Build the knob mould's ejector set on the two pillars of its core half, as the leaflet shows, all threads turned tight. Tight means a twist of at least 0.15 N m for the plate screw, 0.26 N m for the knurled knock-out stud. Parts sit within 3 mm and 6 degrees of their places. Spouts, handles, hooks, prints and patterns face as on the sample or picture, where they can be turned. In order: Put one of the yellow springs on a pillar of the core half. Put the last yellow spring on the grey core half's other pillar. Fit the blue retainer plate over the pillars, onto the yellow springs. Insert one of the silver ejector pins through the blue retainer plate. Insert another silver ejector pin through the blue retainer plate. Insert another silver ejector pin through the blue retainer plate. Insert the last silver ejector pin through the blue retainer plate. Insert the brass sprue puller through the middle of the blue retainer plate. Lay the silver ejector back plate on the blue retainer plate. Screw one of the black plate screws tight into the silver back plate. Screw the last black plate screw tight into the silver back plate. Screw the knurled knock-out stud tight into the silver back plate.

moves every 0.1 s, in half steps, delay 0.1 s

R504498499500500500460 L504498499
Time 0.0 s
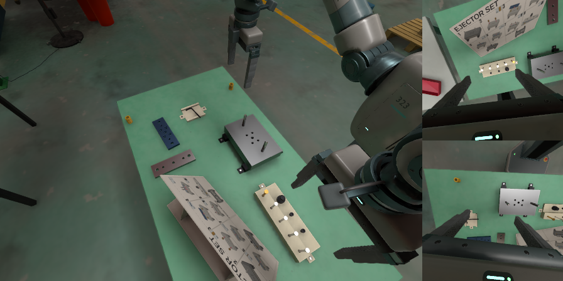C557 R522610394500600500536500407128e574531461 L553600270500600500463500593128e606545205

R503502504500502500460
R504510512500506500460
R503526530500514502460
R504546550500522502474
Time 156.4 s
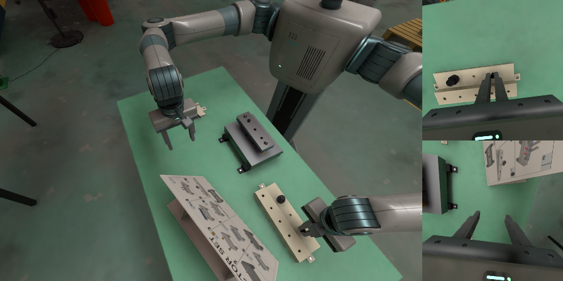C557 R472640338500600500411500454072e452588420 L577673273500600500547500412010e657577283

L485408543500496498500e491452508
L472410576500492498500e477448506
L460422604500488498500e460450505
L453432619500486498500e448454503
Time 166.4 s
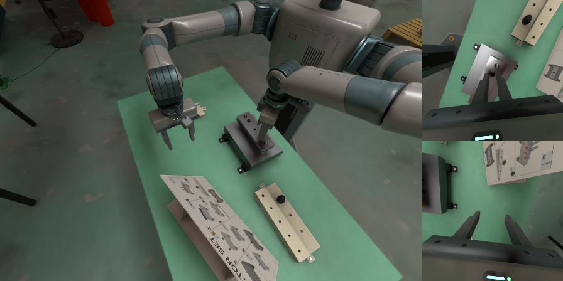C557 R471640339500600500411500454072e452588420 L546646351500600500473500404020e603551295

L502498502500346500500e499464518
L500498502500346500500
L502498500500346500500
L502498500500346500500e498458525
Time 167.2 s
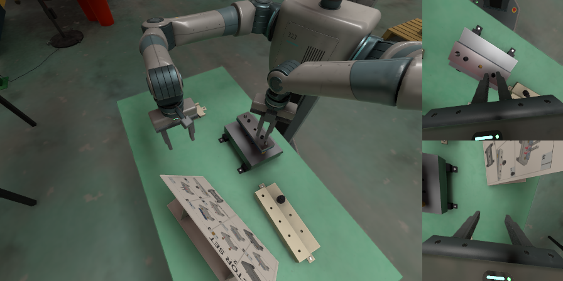C557 R471640339500600500411500454072e452588420 L546646351500600500597501478020e603539302

L502514502500446498500
hold
hold
L502500500500498500480
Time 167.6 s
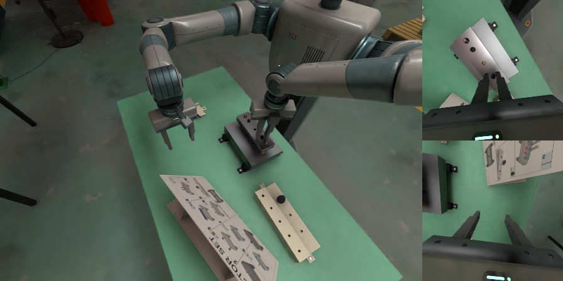C557 R471640339500600500411500454072e452588420 L546648351500600500600500501020e601538303

hold
L500498500500500502500
hold
hold
hold
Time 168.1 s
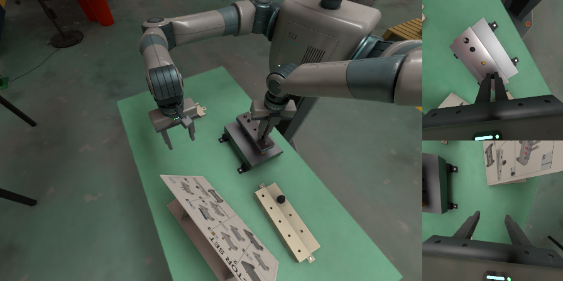C557 R471640339500600500411500454072e452588420 L546648351500600501600500501010e602538303

L498498500498544502500e499510494
L498498500498590502500
L498498500498628502500
L498498500500644502500e504544473
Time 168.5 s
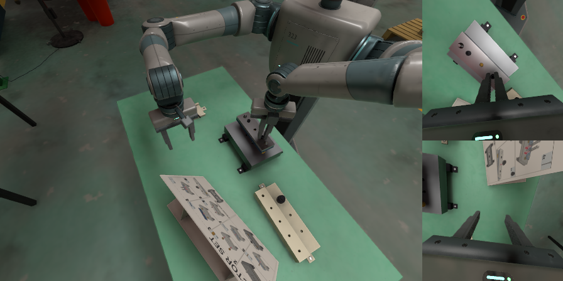C557 R471640339500600500411500454072e452588420 L546648351501600500595500468010e602540302

L498498500500650502500
L498498500500652502500
L496498503500652502500e504544475
L496498503500652502500
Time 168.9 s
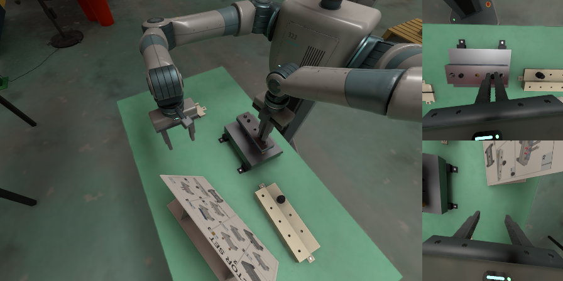C557 R472640339500600500411500454072e452588420 L547648351501600500543499410010e602547298

L496498503500652502500e503538479
L496498503502652502500
L496498503502652502500e503538481
L497498505502652502500
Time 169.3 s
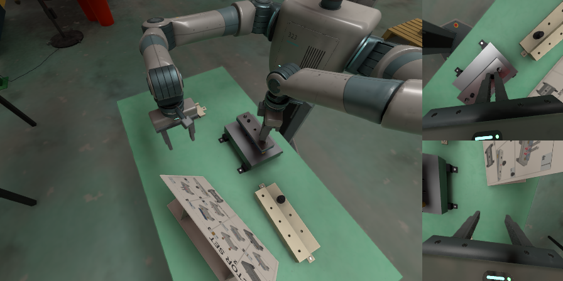C557 R472640339500600500411500454072e452588420 L547648351501600499465500406010e602552295

L497498505502652502500
L497498505502652502500e502538486
L497498507502652502500
L497498505502652502500
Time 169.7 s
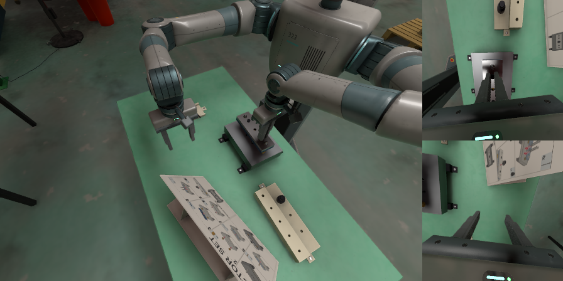C557 R471640339500600500411500454072e452588420 L546648350500600499408500461010e603557293

L497498507502652502500e500534488
L499498506502652502500
L499498506500652502500
L499498506500652500500e500532488
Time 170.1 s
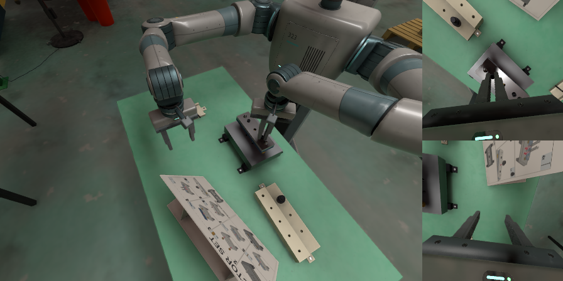C557 R471640339500600500411500454072e452588420 L546649350500600499408500539010e603562291

L499498506500652500500
L501498506502652500500e497528494
L501498506502652500500
L501498504502652500500
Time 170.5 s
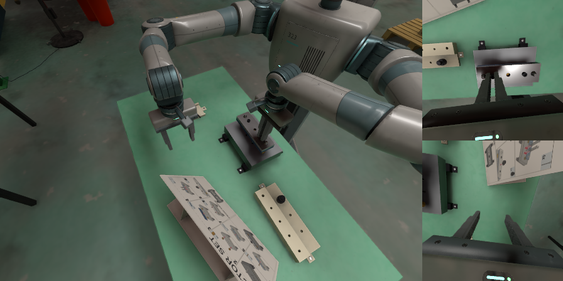C557 R471640339500600500411500454072e452588420 L546649351500600500465500594010e602566290

L501498504500652500500e499530492
L501498504500644500500
L501498504500606500500
L500498502500562500500
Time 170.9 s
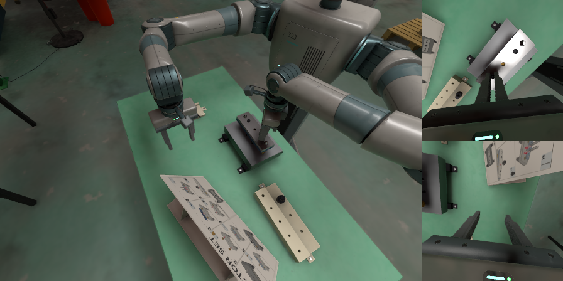C557 R471640339500600500411500454072e452588420 L546649351500600500539500592010e602570289

hold
hold
hold
L502498502
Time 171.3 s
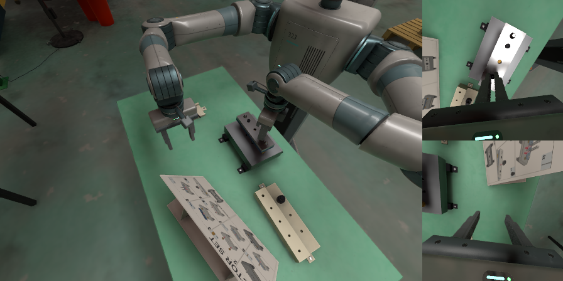C557 R471640339500600500411500454072e452588420 L546649351500600500549500587010e602571289

L502498502500500500510
hold
L502498502500498500500
L502490502500484500500
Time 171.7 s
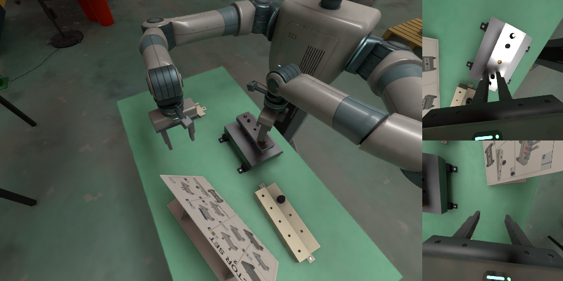C557 R471640339500600500411500454072e452588420 L546649351500600500549500587020e602571289

L502482502500464500500e505480503
L502480502500426500500e505474505
L500486500500392500500e507470505
L500494502500366500500e503474506
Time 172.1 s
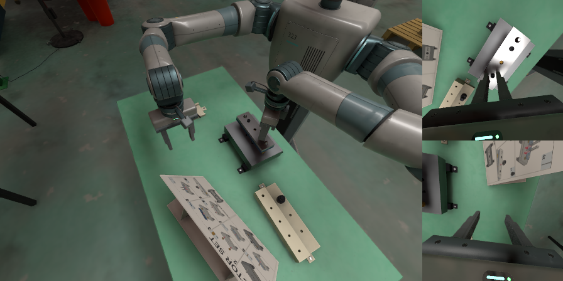C557 R471640339500600500411500454072e452588420 L546646351500600500520500598020e603567290

L500496502500352500500
L502498502500348500500
L502498502500346500500e503474508
L502498502500346500500
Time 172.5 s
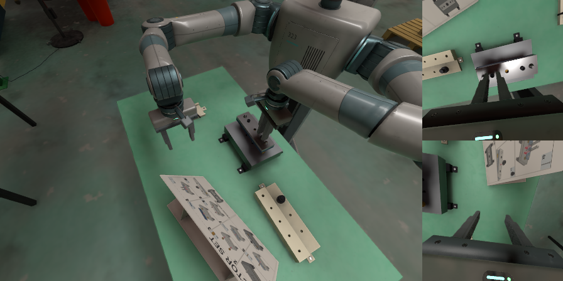C557 R471640339500600500411500454072e452588420 L546646351500600500444500583020e603563291

L502498502500346500500e504468510
L500498502500346500500
L502498502500346500500e504468510
L502498502500346500500
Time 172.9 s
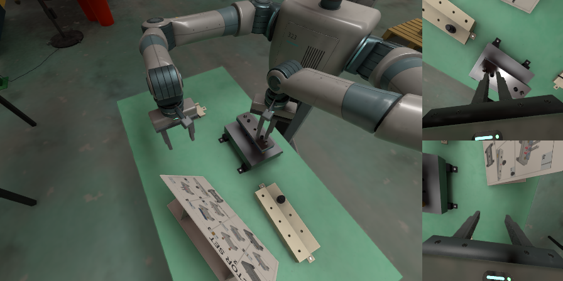C557 R471640339500600500411500454072e452588420 L546646351500600500401500515020e603558292

L502498500500346500500
L502498502500346500500e502468512
L500498502500346500500
L500498502500346500500e499462516
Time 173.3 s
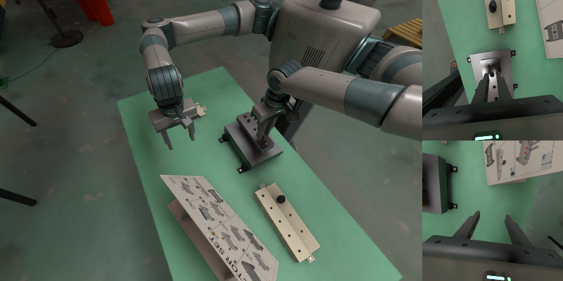C557 R471640339500600500411500454072e452588420 L546646351500600500422500437020e604553295

L500498502500346500500
L502498502500346500500e499462520
L502498502500346500500
L502498502500346500500
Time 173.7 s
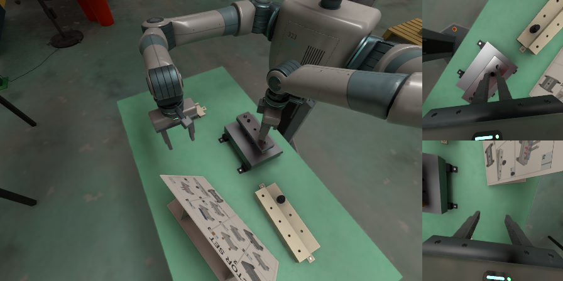C557 R471640339500600500411500454072e452588420 L546646351500600500494500400020e603546298

L502498500500346500500e496460525
L502498500500348500500
L502500502500348500500
L502498502500346500500e491456534
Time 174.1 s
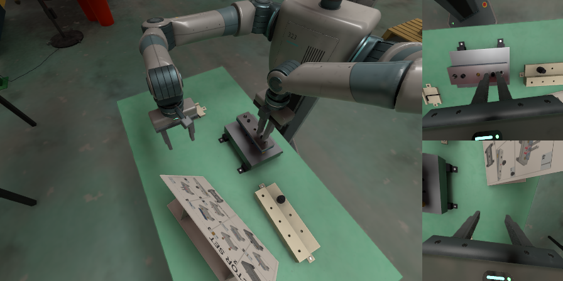C557 R471640339500600500411500454072e452588420 L546646351500600500569501427020e603540301

L502500502500350498500
L502508502500376498500
L500516502500408500500
L502516500500446500500
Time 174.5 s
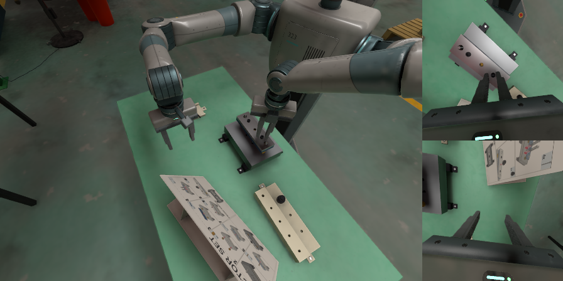C557 R471640339500600500411500454072e452588420 L546647351500600500599500490020e602534306

hold
hold
L502500502500498500480
hold
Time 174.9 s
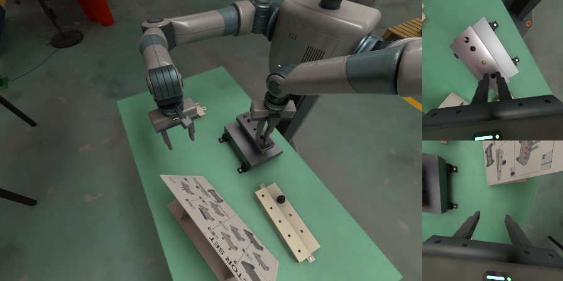C557 R471640339500600500411500454072e452588420 L546649351500600500600500501010e601533307

L498498502
hold
hold
hold
L498498502498544502500
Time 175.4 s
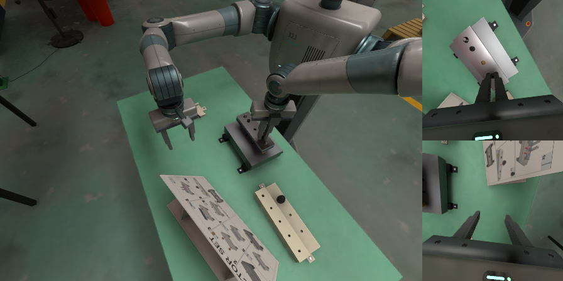C557 R471640339500600500411500454072e452588420 L546649351500600500600500501010e601533307

L498498502498590502500e503528479
L498498502500628502500
L498498502500644502500
L498498502500650502500e505548467
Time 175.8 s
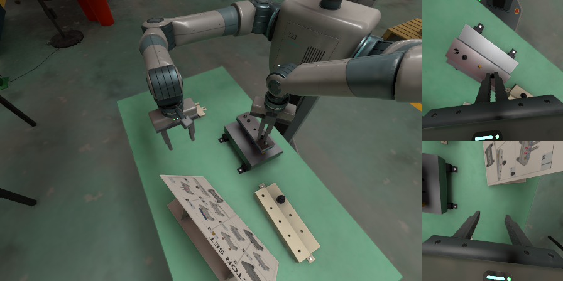C557 R471640339500600500411500454072e452588420 L546649351500600500587500450010e601538303

L498498502500652502500
L498498502500652502500
L498498502500652502500e506546473
L498498502500652502500
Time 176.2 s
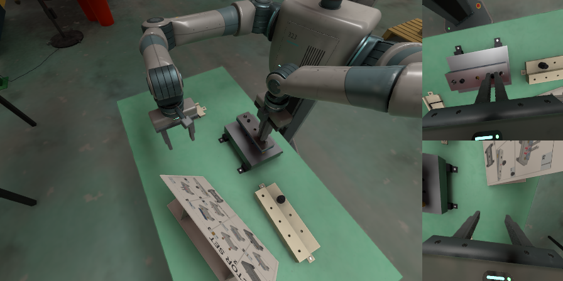C557 R471640339500600500411500454072e452588420 L546649351500600500524500403010e602545299

L498498502500652500500e502542477
L498498502500652500500
L498498502500650500500e503540479
L498498502502652502500
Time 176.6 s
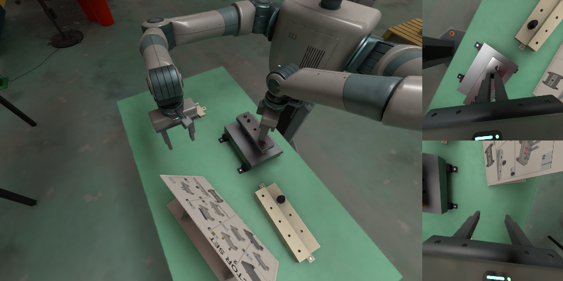C557 R471640339500600500411500454072e452588420 L546649351500600499447500415010e602551296

L498498502502652502500e503536483
L498498502502652500500
L498498502500652500500
L498498502500652502500e502536486
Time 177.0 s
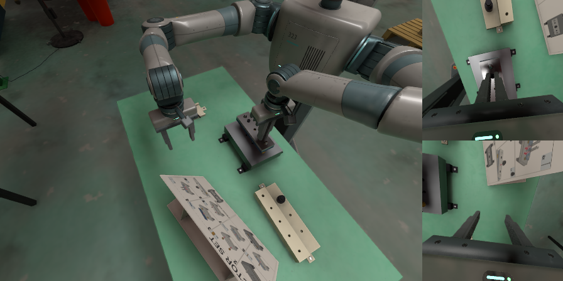C557 R471640339500600500411500454072e452588420 L546649351500600500402500480010e602556294

L498498502500652502500
L498498502500652502500e504532487
L498498502500652502500
L498498502500652502500e502532489
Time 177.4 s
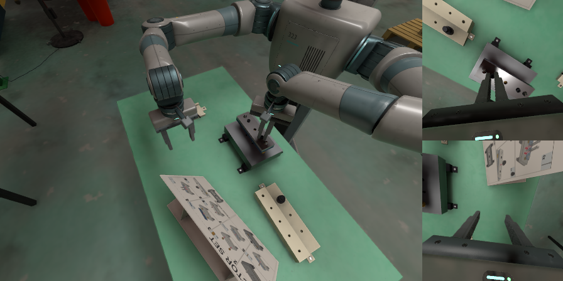C557 R471640339500600500411500454072e452588420 L546649351500600500418500557010e603560292

L498498502500652502500
L498498502500650500500e502530488
L498498502500650500500
L498498502500652500500e499526492
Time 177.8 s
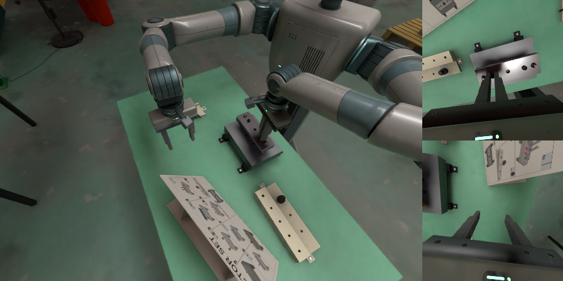C557 R471640339500600500411500454072e452588420 L546649351500600500484500599010e602565290

L498498502500644502500
L498498502500608502500
hold
hold
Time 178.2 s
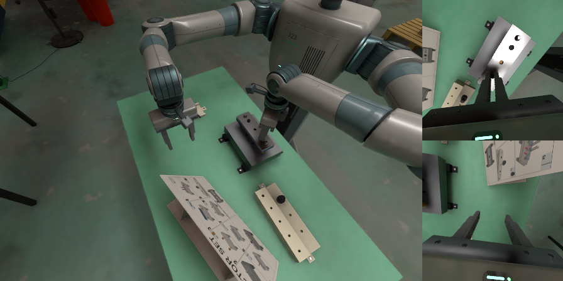C557 R471640339500600500411500454072e452588420 L546649351500600500545500589010e602568290

hold
hold
hold
L498498502500502502510
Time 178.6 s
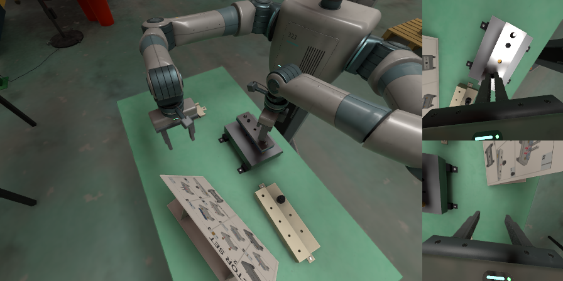C557 R471640339500600500411500454072e452588420 L546649351500600500548500588010e602568290

L498496502500500502500
L498488502500486502500
L500480502500464500500
L502480502500426500500e505474505
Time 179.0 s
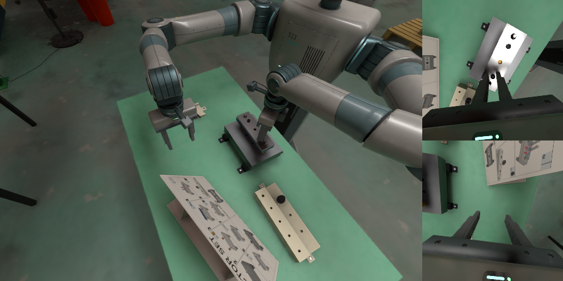C557 R471640339500600500411500454072e452588420 L546648351499600500543500590020e603567290

L502486502500392500500e503470508
L502492502502366500500e505472507
L500496502502354500500e503472508
L500498502500348500500
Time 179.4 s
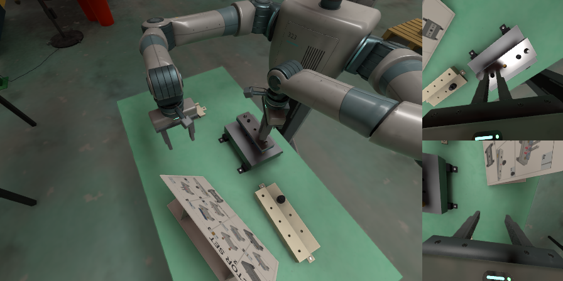C557 R471640339500600500411500454072e452588420 L546646351500600500482500598020e603562291

L502498502500346500500
L502498502500346500500e502472510
L502498502500346500500
L502498502500346500500e502466512
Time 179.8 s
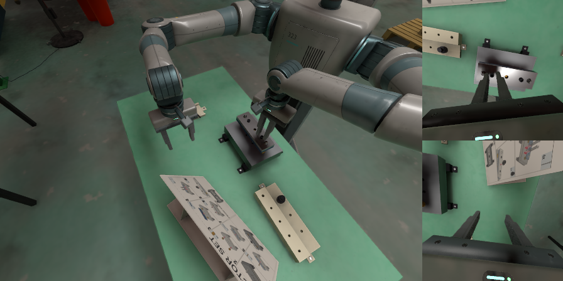C557 R471640339500600500411500454072e452588420 L546646351500600500415500553020e603558293

L502498502500346500500
L502498502500346500500e500466514
L500498502500346500500
L502498502500346500500e501464516
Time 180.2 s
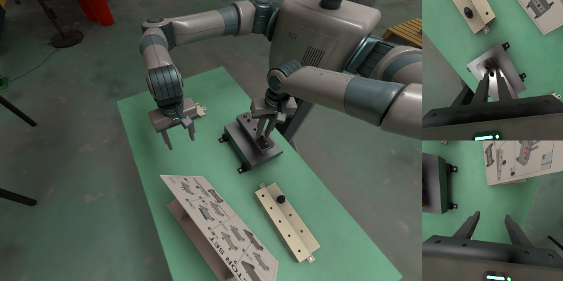C557 R471640339500600500411500454072e452588420 L546646351500600500403500474020e603552295

L500498502500346500500
L502498502500346500500e501462518
L502498502500346500500
L502498500500346502500e500460522
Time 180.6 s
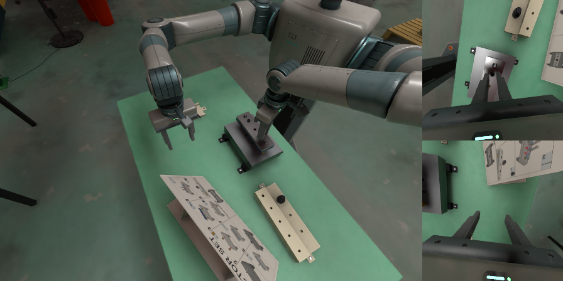C557 R471640339500600500411500454072e452588420 L546646351500600500454500411020e603546298

L502498502500346500500
L500498500500348500500
L500498502500348500500e495458529
L502498500500346500500
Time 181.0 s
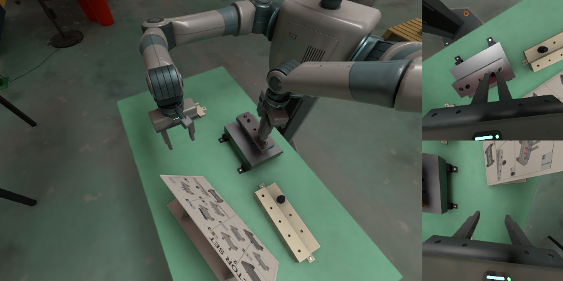C557 R471640339500600500411500454072e452588420 L546646351500600500534500406020e603540302

L502498502500346500500
L502498502500346500500e490450540
L502500502500352500500
L502508500500376500500
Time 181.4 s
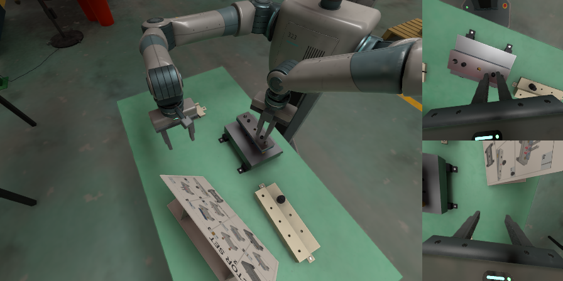C557 R471640339500600500411500454072e452588420 L546646351500600500592501461020e602531308

L502518502500408500500
L502518502500446500500
hold
hold
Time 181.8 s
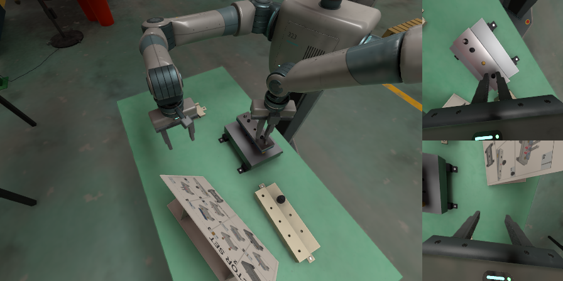C557 R471640339500600500411500454072e452588420 L546649351500600500600500500020e600528311

L502500502500498500480
hold
L498498500
hold
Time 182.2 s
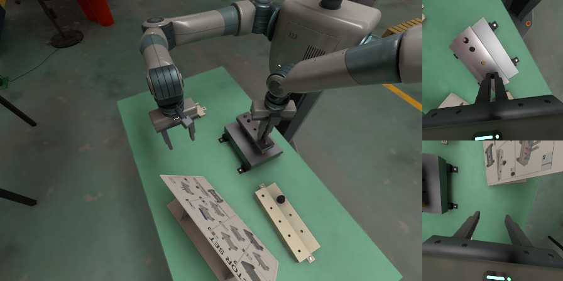C557 R471640339500600500411500454072e452588420 L546649351500600500600500501010e599528311

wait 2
L498498500500544500500
L498498500498590500500
L498498500500628502500e506548463
L498498500500644502500
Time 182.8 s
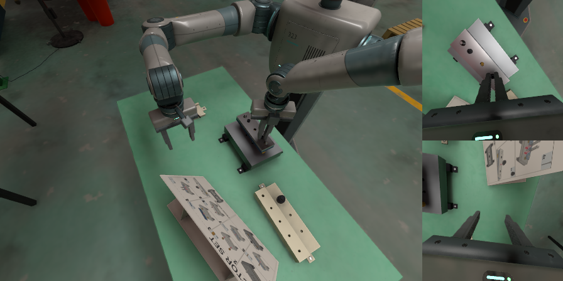C557 R471640339500600500411500454072e452588420 L546649351501600500597499476010e600532308

L498498500500648502500
L496498501500650502500e508552460
L496498501500652502500
L496498503500652502500e507548466
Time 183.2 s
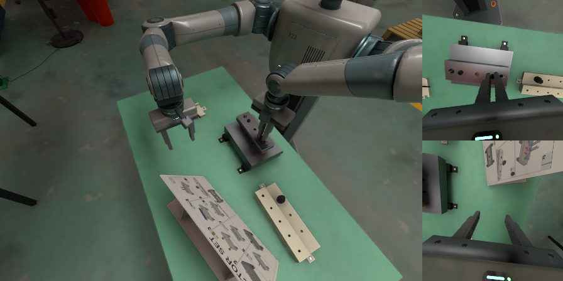C557 R471640339500600500411500454072e452588420 L546649351501600500552499415010e601539303

L496498503502652502500
L496498503502652502500e507546470
L496498503502652502500
L496498503502652502500e506542475
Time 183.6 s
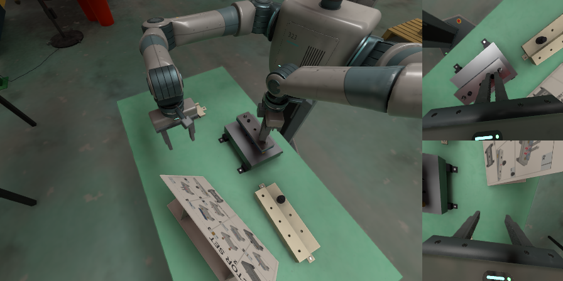C557 R471640339500600500411500454072e452588420 L547649351501600499474500403010e602545299

L496498503502652502500
L497498505502652502500e505540479
L497498505502652502500
L497498505502652502500e503538481
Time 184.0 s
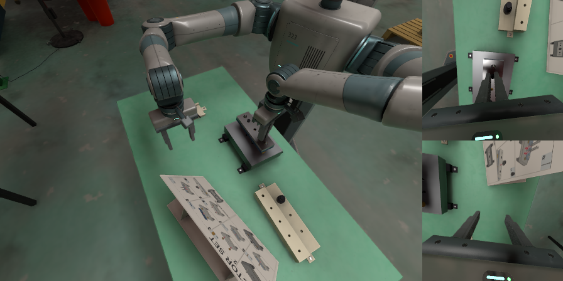C557 R471640339500600500411500454072e452588420 L546649351501600499413500452010e602551296

L497498505502652502500
L497498505502652502500e501538484
L499498504500652502500
L499498504500652502500e502536486
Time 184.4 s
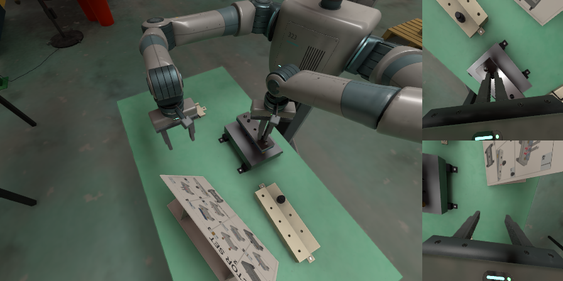C557 R471640339500600500411500454072e452588420 L546649351500600500404500530010e602556293

L499498504500652502500
L499498504502652502500e502534488
L499498504502652502500
L499498504502652500500
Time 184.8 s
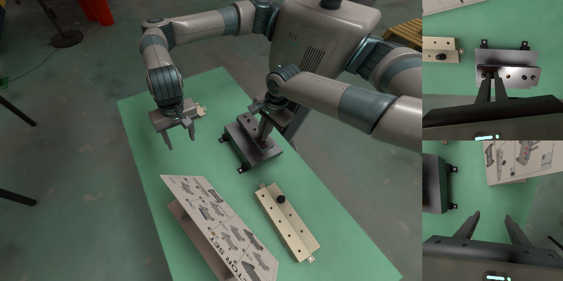C557 R471640339500600500411500454072e452588420 L546649351500600500455500589010e602561292

L501498504500652502500e501530492
L501498504500644502500
L500498502500608502500
hold
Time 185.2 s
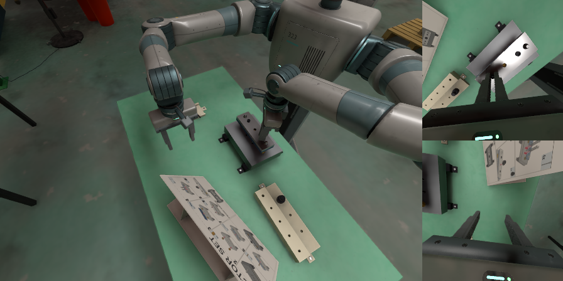C557 R471640339500600500411500454072e452588420 L546649351500600500532500595010e602565290

hold
hold
hold
hold
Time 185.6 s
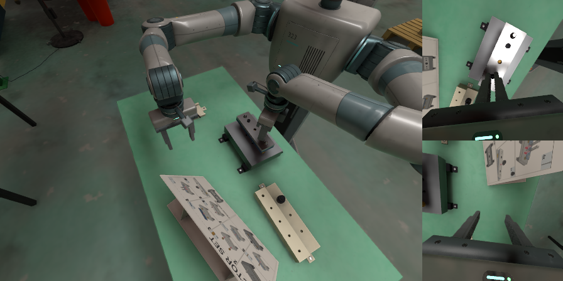C557 R471640339500600500411500454072e452588420 L546649351500600500549500587010e603566290

L500498502500500500510
hold
hold
hold
